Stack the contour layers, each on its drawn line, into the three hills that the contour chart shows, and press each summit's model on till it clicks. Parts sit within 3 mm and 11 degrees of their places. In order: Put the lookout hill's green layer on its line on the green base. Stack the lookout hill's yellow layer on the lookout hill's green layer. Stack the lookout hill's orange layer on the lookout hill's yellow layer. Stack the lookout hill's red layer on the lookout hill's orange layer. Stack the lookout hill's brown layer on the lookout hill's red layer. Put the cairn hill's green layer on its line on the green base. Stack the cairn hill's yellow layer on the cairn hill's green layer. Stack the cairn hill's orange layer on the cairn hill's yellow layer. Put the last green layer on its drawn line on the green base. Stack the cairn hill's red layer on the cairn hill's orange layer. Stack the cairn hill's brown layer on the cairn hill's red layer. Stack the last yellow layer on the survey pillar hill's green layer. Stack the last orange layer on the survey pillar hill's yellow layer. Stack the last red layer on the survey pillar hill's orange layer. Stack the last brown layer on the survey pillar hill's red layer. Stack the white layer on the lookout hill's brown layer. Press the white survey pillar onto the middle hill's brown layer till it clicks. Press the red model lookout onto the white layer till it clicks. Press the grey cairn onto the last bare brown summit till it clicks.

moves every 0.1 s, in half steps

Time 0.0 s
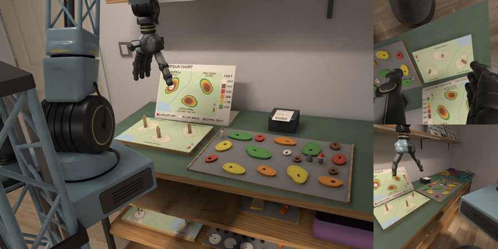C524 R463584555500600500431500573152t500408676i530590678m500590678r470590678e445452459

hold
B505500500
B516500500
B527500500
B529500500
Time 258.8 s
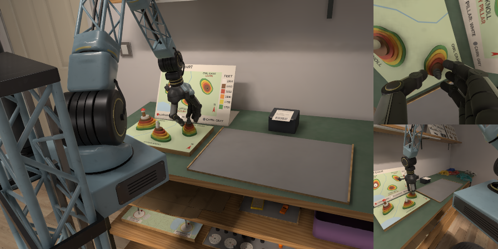C524 R491639570516598512579481558045t500467676i530527678m500535679r470526678e450476503

Rt500498500i500506500m500501499r500507500
R501494499m500498500
R503478500
R506456500500500503500m500497500r500501500
R511426497499500504500m500498500
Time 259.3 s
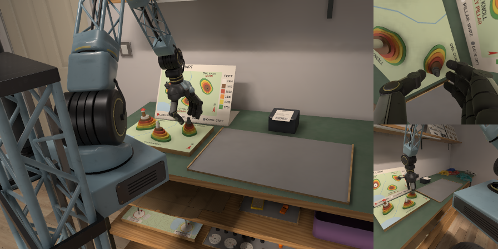C524 R491635570515598512579481558046t500464676i530533678m500534678r470533678e451474500

R525408485495500506500
R551408468492500509500
R577428451491500513500
R603458437491502513500
R613482430491500513500
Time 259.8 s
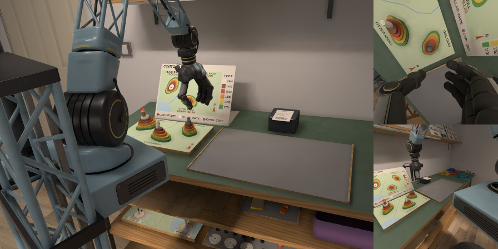C524 R506616561508600506581490558045t500464676i530533678m500533678r470533678e461464486

R609498429492500512500
R598500438493500510500
R572500454
R544500473497500503500
R518500486
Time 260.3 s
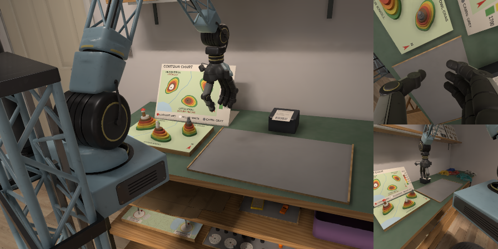C524 R526615548500600502581499559045t500464676i530533678m500533678r470533678e475465482

R507500495
hold
hold
hold
hold
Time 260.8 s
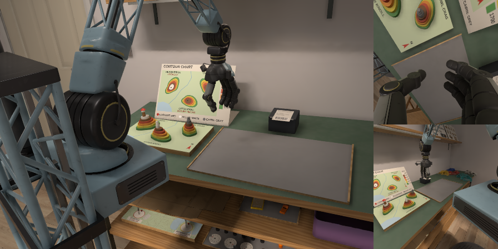C524 R527615547500600501581499559045t500464676i530533678m500533678r470533678e476465482

hold
hold
hold
hold
hold
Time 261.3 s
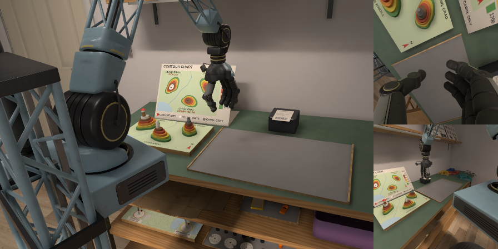C524 R527615547500600501581499559045t500464676i530533678m500533678r470533678e476465482

done
